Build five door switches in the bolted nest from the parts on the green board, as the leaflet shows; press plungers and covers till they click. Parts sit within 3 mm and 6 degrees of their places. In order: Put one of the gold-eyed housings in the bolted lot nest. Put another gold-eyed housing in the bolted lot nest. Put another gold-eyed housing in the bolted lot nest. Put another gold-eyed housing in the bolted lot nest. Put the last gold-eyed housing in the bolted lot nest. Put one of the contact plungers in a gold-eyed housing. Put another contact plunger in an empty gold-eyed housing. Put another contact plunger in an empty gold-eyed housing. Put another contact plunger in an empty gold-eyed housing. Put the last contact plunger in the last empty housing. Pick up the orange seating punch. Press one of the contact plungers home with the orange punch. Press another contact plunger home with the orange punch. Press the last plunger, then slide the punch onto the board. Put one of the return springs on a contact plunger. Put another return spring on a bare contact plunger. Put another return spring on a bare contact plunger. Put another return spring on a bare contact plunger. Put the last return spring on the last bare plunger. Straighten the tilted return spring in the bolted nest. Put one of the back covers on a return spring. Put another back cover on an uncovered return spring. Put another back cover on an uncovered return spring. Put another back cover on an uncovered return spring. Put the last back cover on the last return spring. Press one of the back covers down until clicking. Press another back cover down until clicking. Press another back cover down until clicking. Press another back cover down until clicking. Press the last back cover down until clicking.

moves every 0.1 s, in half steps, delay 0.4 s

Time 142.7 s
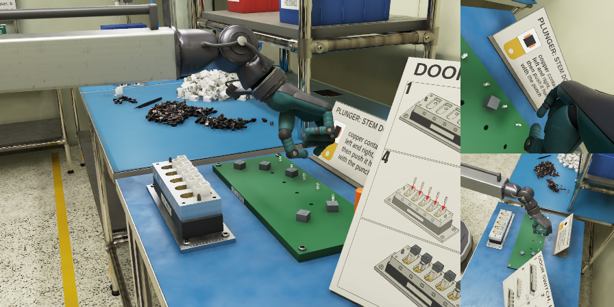C520 R536576453514591460594500534000t518534604i519561604m506536587r492532578l482532570e481530454

R483520553506500501500
R492512525504500500500
hold
hold
hold
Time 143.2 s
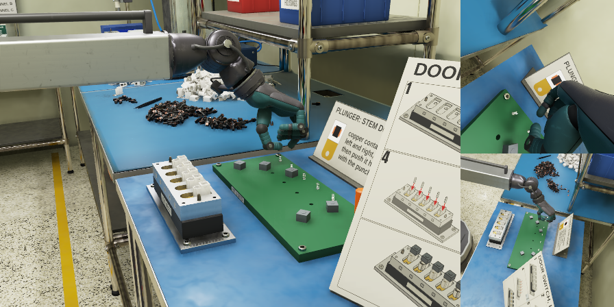C520 R528582478512594467594500534000t518534604i519562605m506536587r492532578l482532570e475533473

hold
hold
hold
R502500498
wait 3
R500508498
R500514500
R500518500
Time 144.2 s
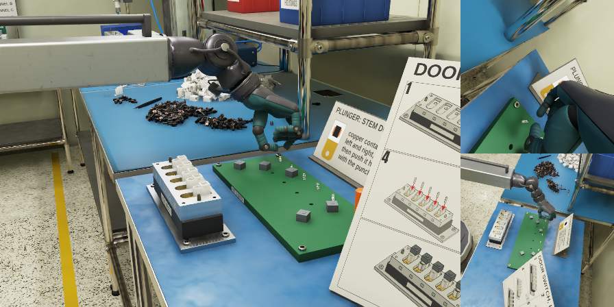C520 R527583482512594468594499534000t518534604i519562605m506536587r492532578l482532570e474535475

R500520500
R500518498
R500514498
R500508498
R500504500
R500502500
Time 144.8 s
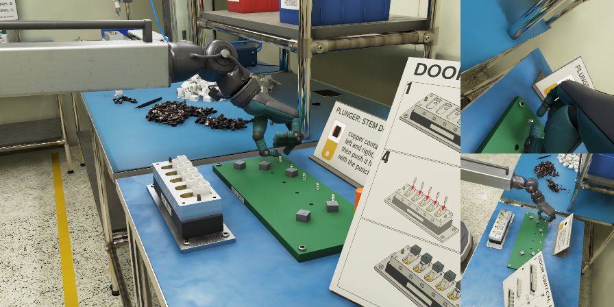C520 R527587482512594468594499534000t518534604i519562605m506536587r492532578l482532570e474538475

Rt500503500i500496499
Rt500502499i500498499
Rt500503498i500497498m500499497r500499497l501500498
Rt500503499i500497499m500498496r500499496l501499496
Rm500498496r500499496l502499496
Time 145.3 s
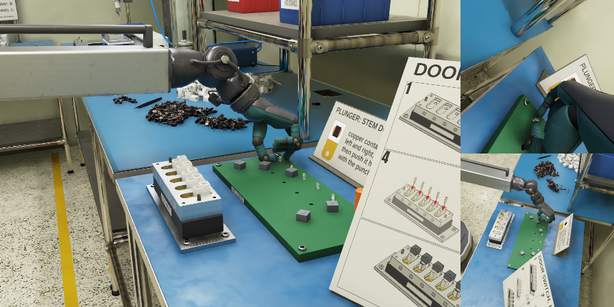C520 R527589482512594468594499534000t518534604i519561605m506536587r492532578l482532570e473540475

Rt500502500m500498496r500499496l501499496
Rt500500501m500502504r499501503l500501504
Rt500499500m500502504
Rt500501499i500497498m500501500r499500500l500501501
Rm500499496r500499496l501500497
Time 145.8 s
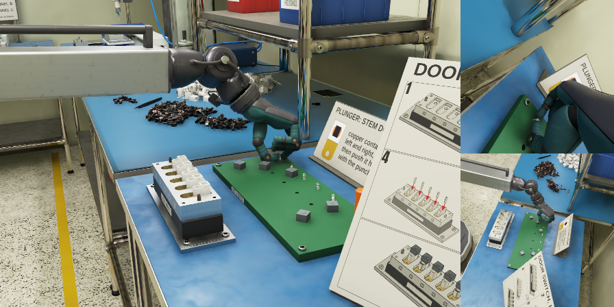C520 R527589482512594468594499534000t518538603i519557603m507534583r492531574l483531566e473540475

R502496498t500502499m500498496
R502488498m500498496r501499496l501500496
R500480498t500502500i500498500m500499496r500499496l501500497
R500478500r500499496
R491474493t500501500i500499500l501500500
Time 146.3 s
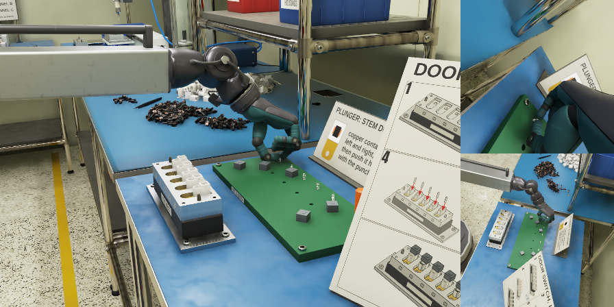C520 R527589482512594468594499534000t518538603i519555602m507535582r491531575l482531567e473540475

R476464482m500501501r500500499l501500502
R453456465m500501502r500500501l500500503
R432456451t501500500m500501503r500500502l500501503
R419458440i500499500m500501503r500500502l500501503
R416458438m500501503r500501502l500501503
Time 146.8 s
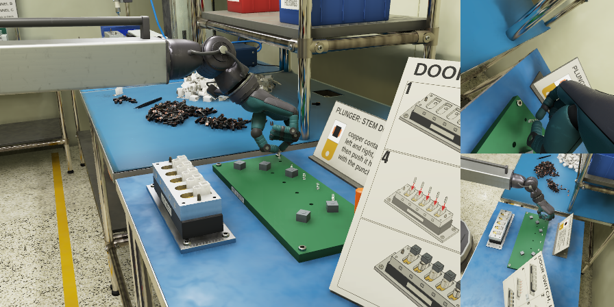C520 R526583481512594468594499535000t517539603i519555603m507533578r492530571l483531563e473536475

R414460437t499500500i500500499
R413466439m499501502l500500502
R414472437r500500501
R414482437m500500502l500500502
R423490444t500501499i500499500m500500501
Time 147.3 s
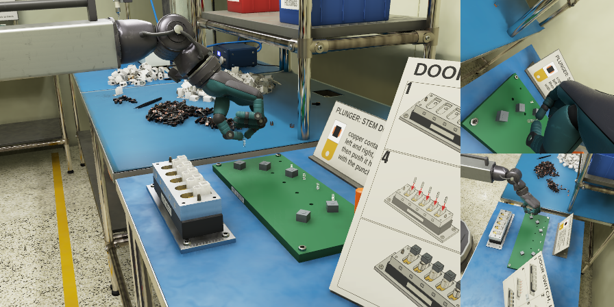C520 R507572468513594469594499535000t518538604i519556604m507535582r492530575l482532567e455526463

R440496456m500500499r500500499l501500500
R462500472t501502499m500499498r500500497l501500498
R483502486m500499497
hold
Rt500501500m500500499
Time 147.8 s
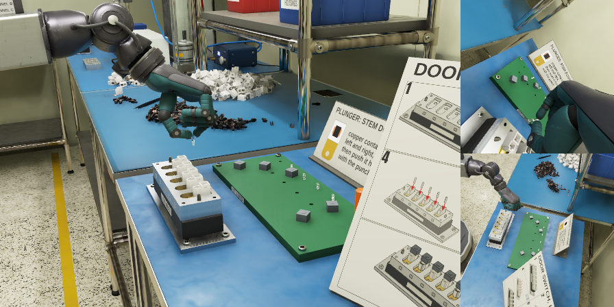C520 R485567453513594469594499535000t517538604i519556603m506535585r492531576l482531569e432521448

Rm500500501l501500501
Rt499500500r500500501
R502502500500500504500m500501502l500500502
R504514498507500515500l500501502
R508526497513500527500t501500500r499500501
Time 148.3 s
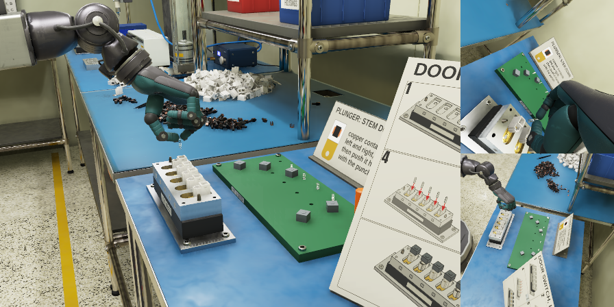C520 R481567450512594468594499534000t518539603i519556603m506535582r492531574l482531566e427521445

R509524495517500534500m500500501
R508516497517500532500
R504508498512500519500m500500501
R502506498l501500501
R502506498
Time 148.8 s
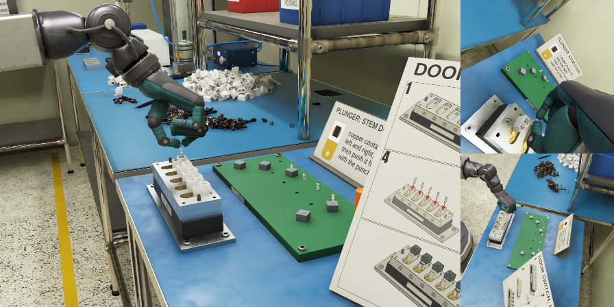C520 R482571450500597474593510535000t518538604i519556603m507535584r491531576l482532568e432521443

hold
R504502498
R502502498498500496500
R502502498495500491500
R500502500491500485500
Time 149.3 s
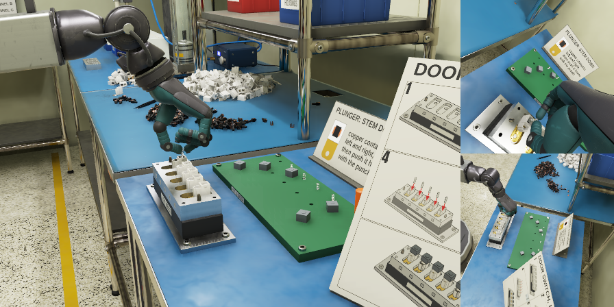C520 R482573450489597481592518536000t518538604i519556603m507535585r491531577l482532569e440520440

R498500504488498479500
R494500503486498477500
R494500503488500477500
R496502504490500479500
R498504502493500487500
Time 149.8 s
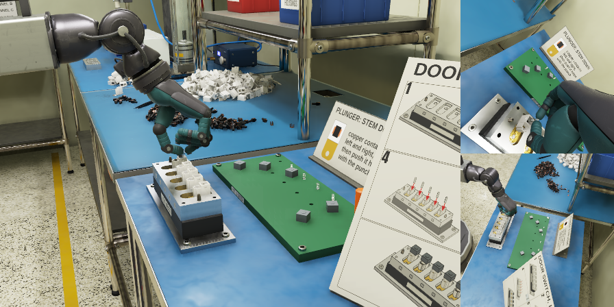C520 R482573450496597476593512535000t518538604i519556603m507535585r491531577l482532569e438522441

R500504500
hold
R502502498
hold
hold
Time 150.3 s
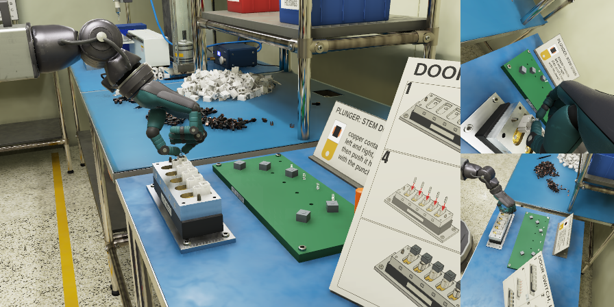C520 R482573450512594468594500535000t518538604i519556603m507535585r491531577l482532569e428526445

hold
hold
hold
R502502500
hold
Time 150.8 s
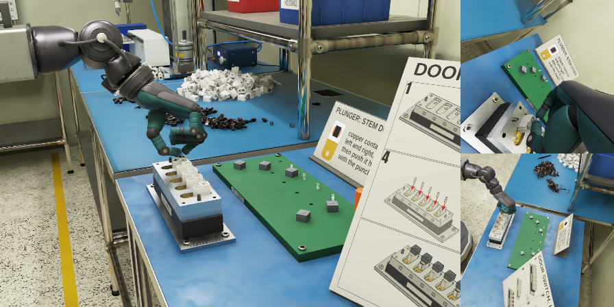C520 R482573450512594468594500535000t518538604i519556603m507535585r491531577l482532569e428526445

hold
Ri500501500
hold
Rm500501501
Rt500499500i500502501r500500501l500501501
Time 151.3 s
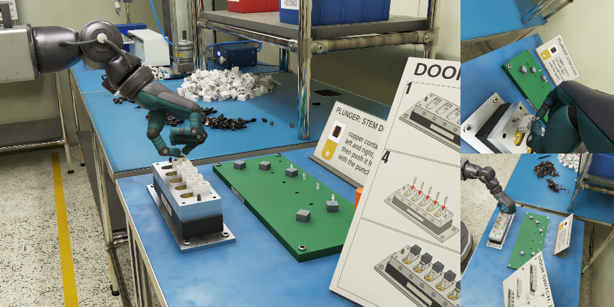C520 R482574450512594468594500535000t518538604i519555603m507535585r491531577l482532569e428526445

Ri499503501m500501502l500501502
hold
R500498500
R500494500
R502486500t499499500
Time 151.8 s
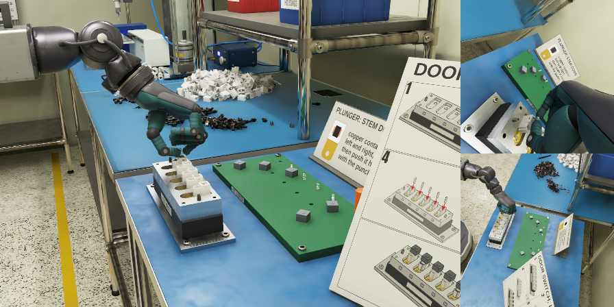C520 R482574450512594468594500535000t518538604i519557603m507536585r491531577l482532569e428526445

R502478498
R520478506t500496501i500503501
R550484519t500497500
R580494530
R591504535t500499500
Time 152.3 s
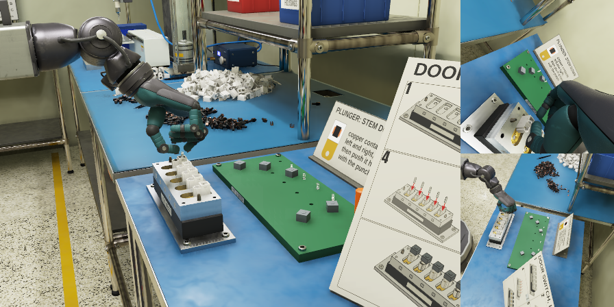C520 R482572450512594468594500535000t518537604i519559604m507537587r491531578l481532570e428525445

R595514537
R595526537
R593534537
R591538537
R591538535
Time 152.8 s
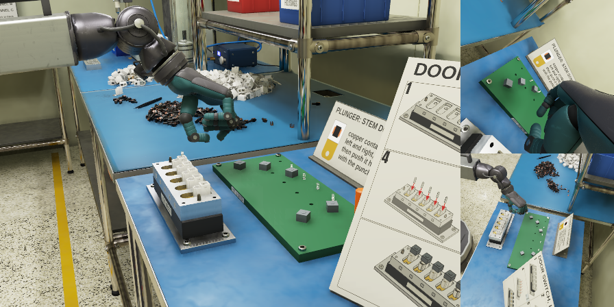C520 R498569457511594468594501535001t518534604i519562605m507537587r491531578l481532570e442522451

R587538534
R574534529
R554530521
R533524511
R514512503
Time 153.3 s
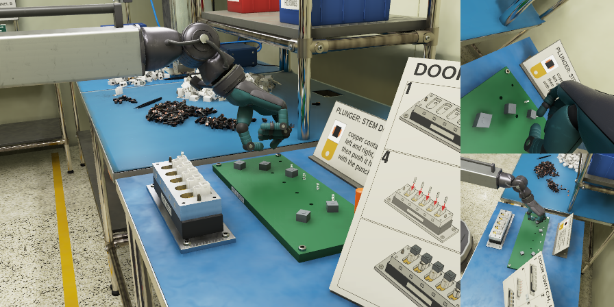C520 R521578466511594468594501535001t518533604i519562605m507537587r491531578l481532570e466529460

hold
hold
hold
R502506498
R502514498
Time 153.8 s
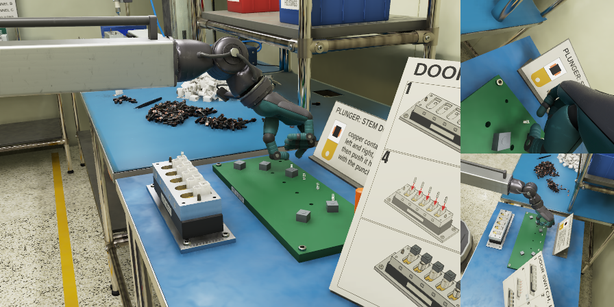C520 R531584470511594468594501535001t518533604i519562605m507537587r491531578l481532570e478535465

R500518500
R500520500
R500518500
R500514498
R500508498
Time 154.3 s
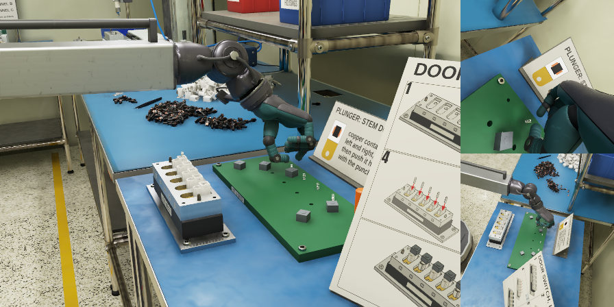C520 R532585470512594468594500535001t518533604i519562605m507537587r491531578l481532570e478536465

R500504498
hold
Rt500503500i500496499
Rt500505500i500495499
hold
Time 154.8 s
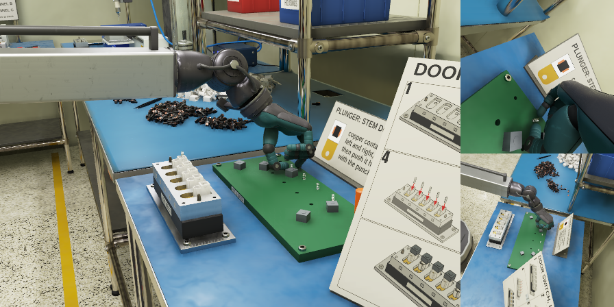C520 R531589470512594468594500535001t518533604i519562605m507537587r491531578l481532570e478539465

Rt500503500
Rt500500499i500498499m500499499r500500499l501500500
Rt500500499i500497499m500498496r500499496l501499497
R502496500m500498496l502499496
R502488500t500501499m500498496r500499496
R500482500t500503499i500498499m500499496r500499496l501500497
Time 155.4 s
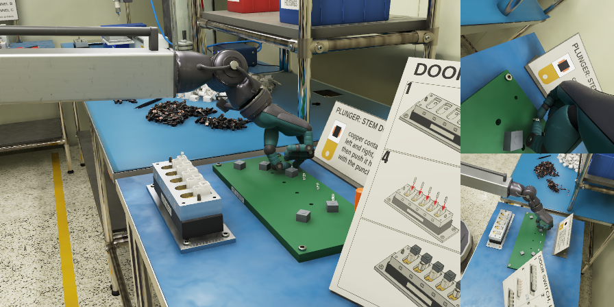C520 R531589470512594468594500535000t518538604i519557604m507537587r491531578l481532570e478540465

R500480498
R491474493t500501500r500500497
R475464484i500499500r500500499l501500501
R453456469m500500501l501500502
R430454457m500501502r500500501
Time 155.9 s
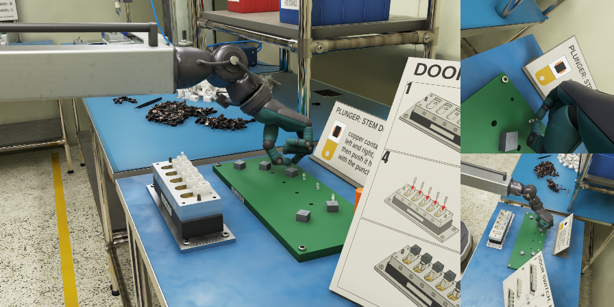C520 R531587470512594468594500535000t517538603i519555603m507534581r491530573l482531565e478538465

R414458450m500501503r500501501l500501503
R411460447500500500500r500501501
R411460447i500499499m500501502r500501501
R411464445t501500500r500500501l500500502
R411472445m500501502
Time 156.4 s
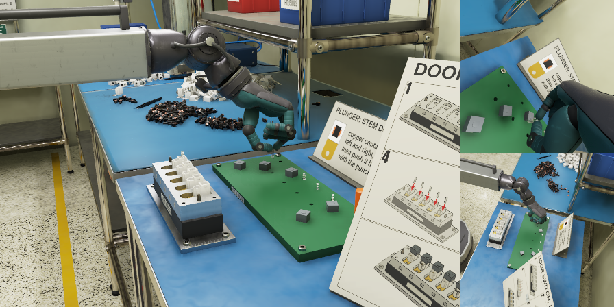C520 R520577464512594468594500535000t517538604i519555604m507534581r492530574l483531565e468530460

R411482445
R420490452
R437496462l501501501
R460500474t499500500
hold
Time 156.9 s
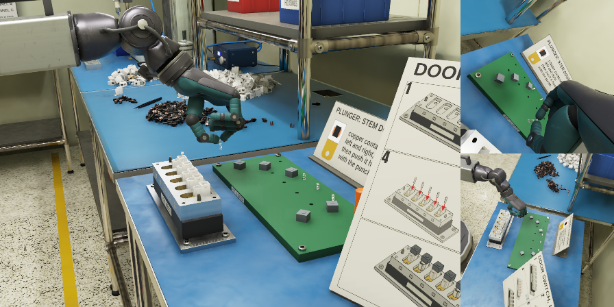C520 R496568450513594468594499535000t518538604i519555603m507536584r492531576l482532568e444522446

R498502498
Rl500500501
Rr499500500
R502508498501502508500
R504520498506500523500
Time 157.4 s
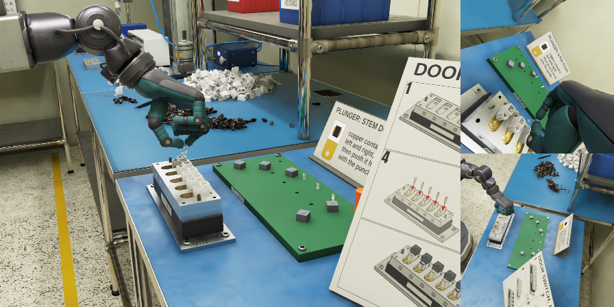C520 R484567443513594468594499535000t517538604i519555603m507536585r492531576l482532568e430521439

R506526499511500533500
R508520499514500538500
R506512497513500529500
R504506498
R502506498
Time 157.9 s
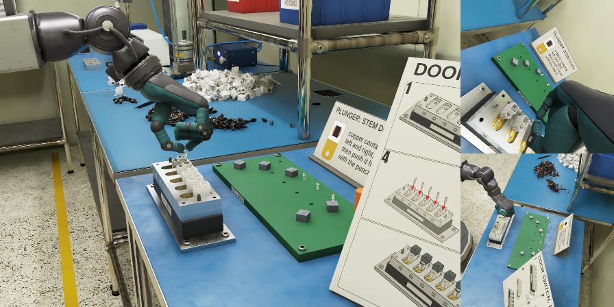C520 R484570443503596470593508535000t517538604i519555603m507536585r491531577l482532569e433521438

hold
R502504498
R504502498500500498500
R504502498497500494500
R502502500493500487500
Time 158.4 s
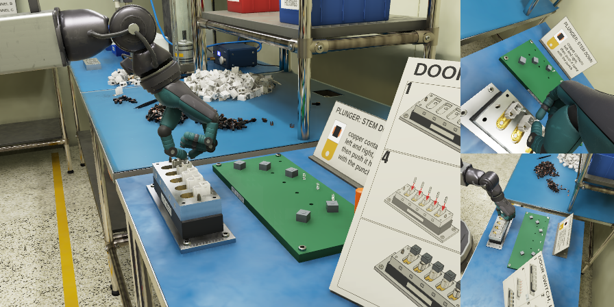C520 R485573443487597477591521536000t517538604i519555603m507536585r491531577l482532569e443520435

R498502502492500483500
R496500502488500477500
R494500503488500475500
R492500503488500477500
R496502504490500483500
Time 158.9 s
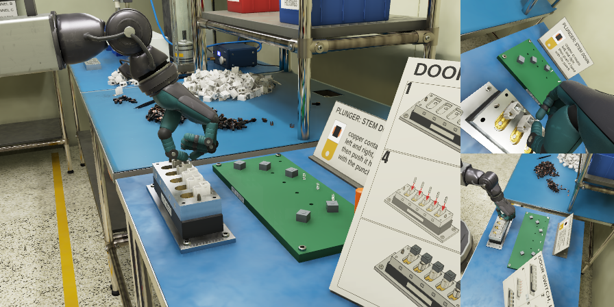C520 R485573442493596474592516535000t517538604i519555603m507536585r491531577l482532569e441521436

R500504502
hold
R502502498
hold
hold
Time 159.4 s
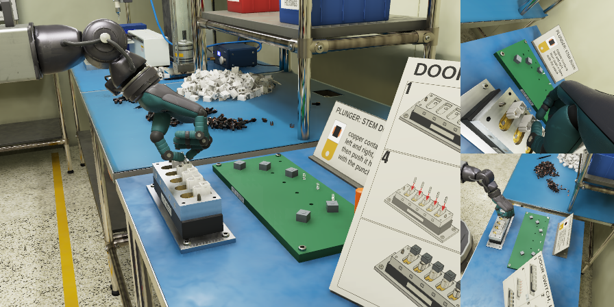C520 R484573443510593465594502534000t517538604i519555603m507536585r491531577l482532569e431525440

Ri500499500
Ri500501500
Rt500499500
Ri500501500
Rt500498500i500501500
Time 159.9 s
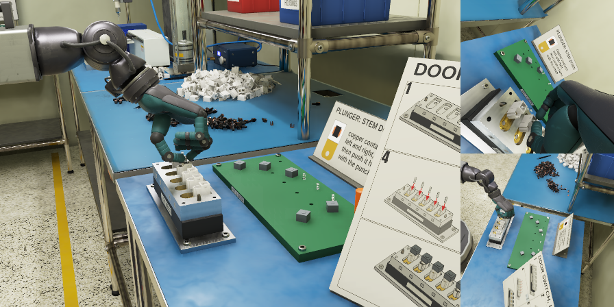C520 R484574443511593465594502534000t517538604i519555603m507536585r491531577l482532569e431526440

Rt500498500i500502500
R502498500t500499500i499503501r500500501
R502494500t500501500m500500501l500500501
R502486498
R500480498m499500502l500501501
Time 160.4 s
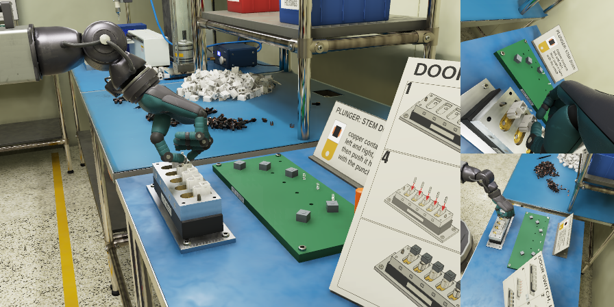C520 R484574443511593465594502534000t517536604i519557603m507536585r491531577l482532569e431526440

R520478504500498500500t500497500i499503500l501501501
R551484515500494500500
R580494524502492500500
R596504529502488500500i500501500
R600514528502486498500
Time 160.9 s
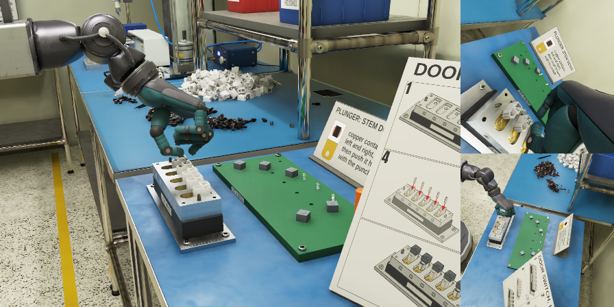C520 R484570443511593465594502535000t517536604i519559604m506536586r491531578l481532570e431524440

R598526527502484498500
R596534529502484498500
R594538529504482498500
R592538527504484498500
R590538525502486498500
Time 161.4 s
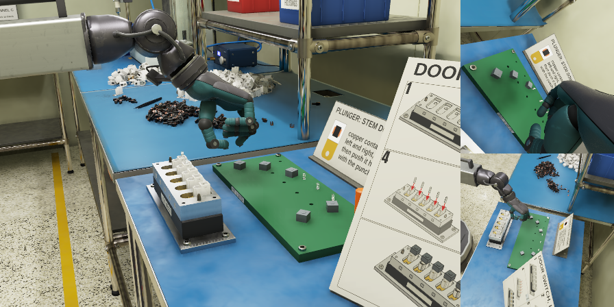C520 R506570449514593467590502543000t517534604i519562604m506536587r491531578l482532570e450523444

R578534522502488498500
R559530518502492498500
R533524509502496498500
R514512505
hold
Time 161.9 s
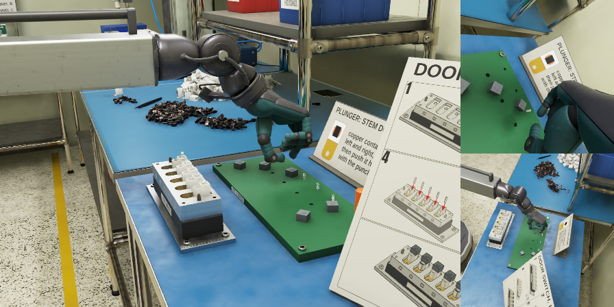C520 R530580457518594471583501555000t517534604i519562604m506536587r491531578l482532570e474530447

hold
R500500498
hold
hold
R500508500
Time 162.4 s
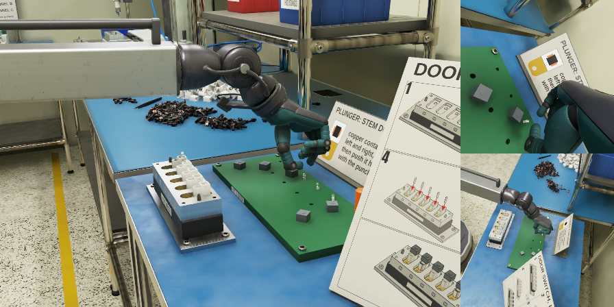C520 R536584459519594472582500557000t517534604i519562604m506536587r491531578l482532570e482535448

R500514500
R502518500
R502518500
R500518500
R500514500
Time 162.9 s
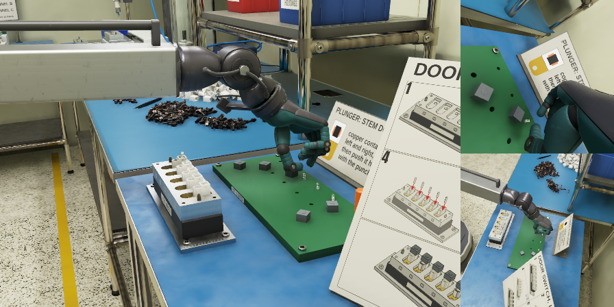C520 R536585459520594472582500557000t517534604i519562604m506536587r491531578l482532570e482535448

R500508500
R500504498
R500502498t500502500i500499500
R500502498500498500500t500505500i500496500
hold
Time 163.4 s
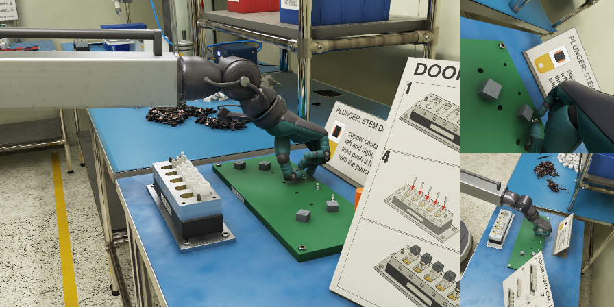C520 R536589459520594472582500557000t517534604i519562604m506536587r491531578l482532570e482539448

R502502500500500500500i500496500
Rt500500499i500499499m500500499r500500498l501500500
Rt500501498i500498498m500498496r501499496l501499497
Rt500502499i500498499l501499496
Rt500502499m501498496r500499496l501499496
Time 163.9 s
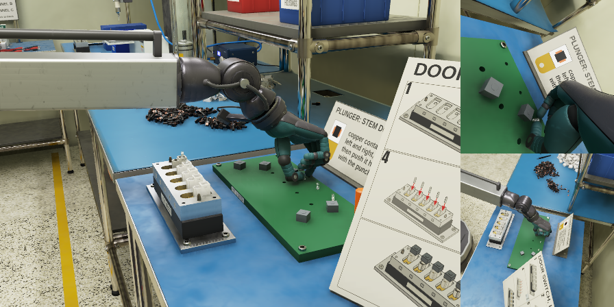C520 R536589459520594472581500558000t517538604i519559604m506536587r491531578l482532570e482540448

R500498498m501499496r500499496l501500497
R500490498i500499500r500499496l501500497
R500484500m500500497
R500480500i500498499r500500497l501500500
R498478498
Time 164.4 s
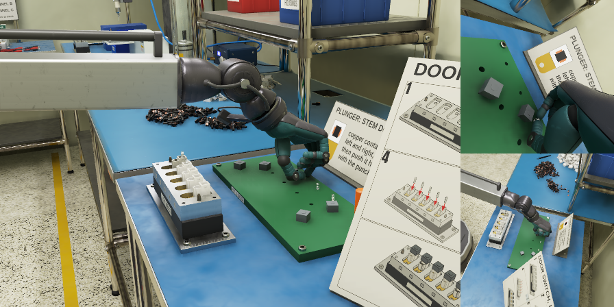C520 R536589459520594472582500558000t517539603i519556603m507534582r492530574l483531566e482540448

R483468490500502500500t500502500
R464460482500504500500l500500501
R437456470500508500500i500499500r500500499
R419456460500512500500t501501500m500500501r499500500l500500502
R410458455500516500500m500500502r500500501l500500503
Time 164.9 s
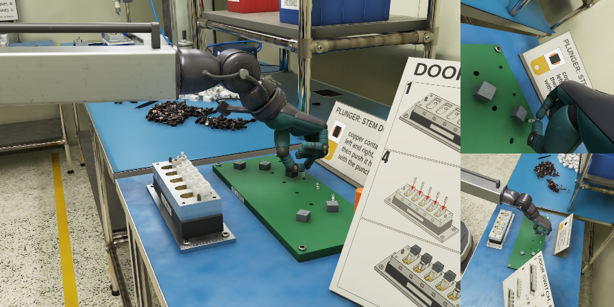C520 R536585458520594472582500558000t517539603i519556603m507534579r492530571l483531563e481536448

R408460453500518502500m500501503r500501502
R406464453498518502500t500500499i500500499r500501502l500501503
R406466453498518502500m499501503l500501503
R408476455500516500500t499500500r500500501
R412488455500514502500t500501500i500499500
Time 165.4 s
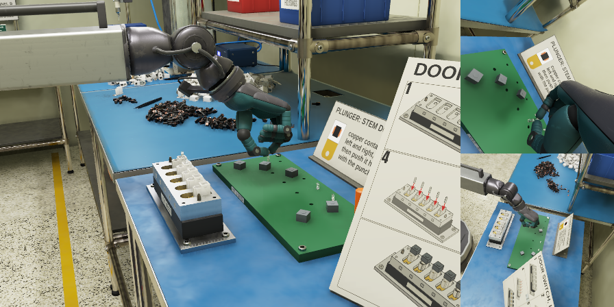C520 R517573450518594471587499549000t518539604i519556603m507534580r492530572l482531565e464527443

R425494463498510502500t500503499i500498499m500500499r500500499l501500500
R447498471498508502500t501503499i501497499m500499497r500499496l501500498
R471500483m501499496l501500497
Ri500498499m500499496r500499496l501500497
Rt500501499l501500499
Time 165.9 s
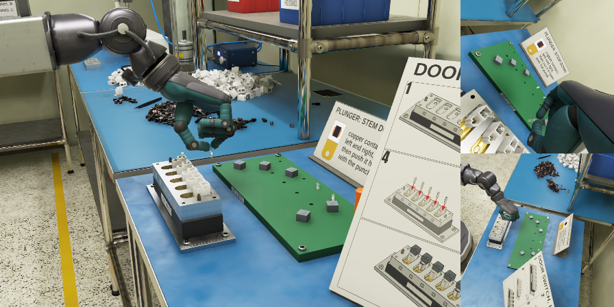C520 R493567438514594469593499537000t517539604i519556603m506535583r492530575l482532567e440521435

Ri500499500m500500499r500500499
R502502500502500502500i500500501m500501502r499500501l501500502
R502508498505500509500t500501500m500501503r499501502l500500503
R504514498508500517500m500501504r500501502l500501503
R506516497508500521500t500500501i500500499r500501502l500501503
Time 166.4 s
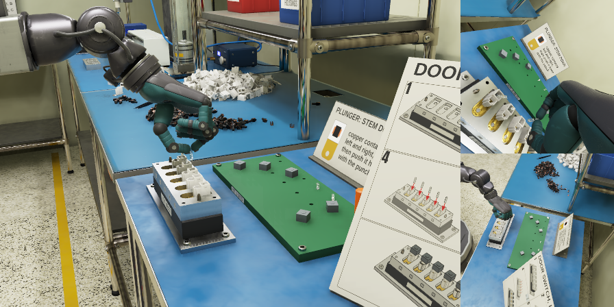C520 R487567435512594468594500535000t517539603i519556603m506534578r492530571l483531564e432521433

R506516499510500523500m500501503
R506516497513500527500r500500501l501500502
R506514497515500530500t500501499
R504510498512500519500t500502498i500498499m500500499
R502506498m500499498r500499497l501500499
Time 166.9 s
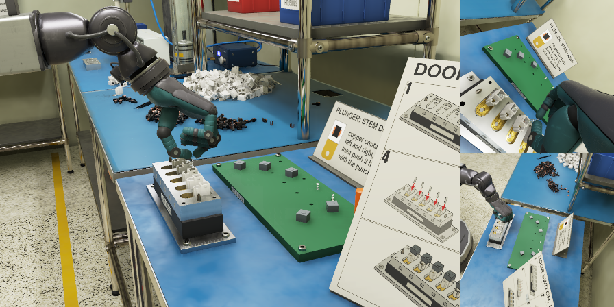C520 R487570435501596473593509535000t517539604i519557604m507535583r492531574l482532567e437520431

R500504498m500499497r500499496l501500498
R502504498m500499497l501500497
R504502498498500500500m500499497r500500497
R504502500496500496500
R502502500495500491500
